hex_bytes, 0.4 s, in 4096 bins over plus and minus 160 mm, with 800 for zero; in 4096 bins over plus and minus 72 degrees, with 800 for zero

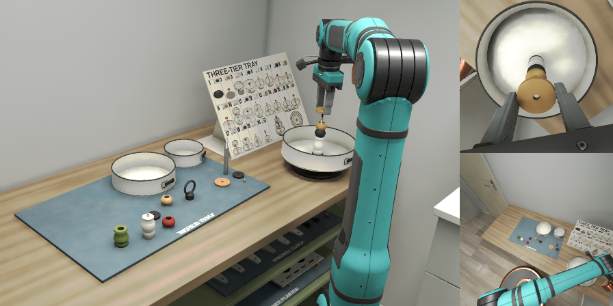R 309 540 1466, 0 100 0, -26 0 97, 45. Camera 1497, 2 43 90, 100 -4 0

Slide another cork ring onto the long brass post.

808802932800800800AEA
